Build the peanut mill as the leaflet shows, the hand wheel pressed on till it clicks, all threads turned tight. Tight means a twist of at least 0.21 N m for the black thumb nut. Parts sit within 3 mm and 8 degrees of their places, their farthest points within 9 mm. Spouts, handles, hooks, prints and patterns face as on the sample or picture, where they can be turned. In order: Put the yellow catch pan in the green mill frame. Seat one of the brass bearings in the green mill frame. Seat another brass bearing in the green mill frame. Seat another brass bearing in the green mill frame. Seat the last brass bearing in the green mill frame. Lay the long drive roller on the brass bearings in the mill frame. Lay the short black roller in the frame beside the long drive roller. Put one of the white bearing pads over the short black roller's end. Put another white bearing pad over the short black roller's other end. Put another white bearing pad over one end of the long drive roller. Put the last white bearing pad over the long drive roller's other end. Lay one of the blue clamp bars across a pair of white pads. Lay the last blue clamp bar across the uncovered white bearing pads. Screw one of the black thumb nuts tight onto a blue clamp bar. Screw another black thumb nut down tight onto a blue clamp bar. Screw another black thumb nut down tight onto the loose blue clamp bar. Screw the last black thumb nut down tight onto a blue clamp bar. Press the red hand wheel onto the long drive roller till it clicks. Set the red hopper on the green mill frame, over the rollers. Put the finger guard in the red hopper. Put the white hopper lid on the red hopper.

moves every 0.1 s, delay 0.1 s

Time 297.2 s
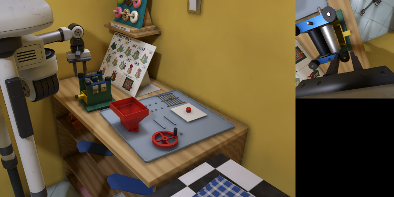C526 R415633587500600499415499447035e345584533

R500500500500441500500
R500500500500441500500
R500500500500441500500e500497500
R500500500500441500500
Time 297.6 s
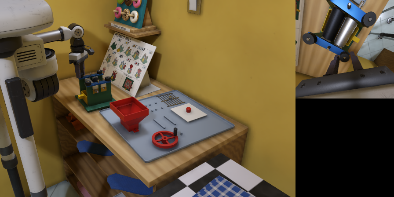C526 R415633587499600499482499402035e345581532

R500500500500441500500
R500500500500441500500
R500500500500441501500
R500500500500441501500
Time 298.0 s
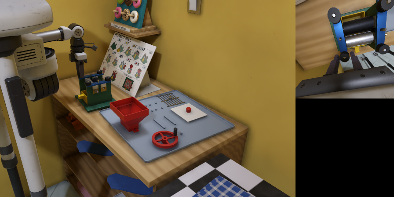C526 R415633587499600499561500421035e345579532

R500500500500441500500
R500500500501441500500
R500500500501441500500
R500500499500441500500
